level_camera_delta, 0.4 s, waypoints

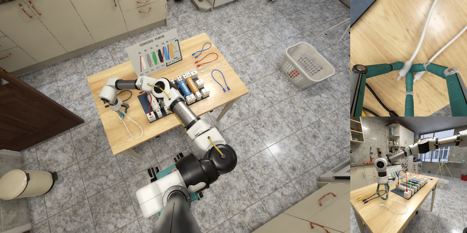R -376 1075 433, 0 100 0, -69 0 -72, 9, tips 0 -17 200, 6 5 197, -5 5 196. Base. Camera 1122, 0 93 36, 100 0 0

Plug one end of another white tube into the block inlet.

R501395504499493500491t500520493i497485497m500488499
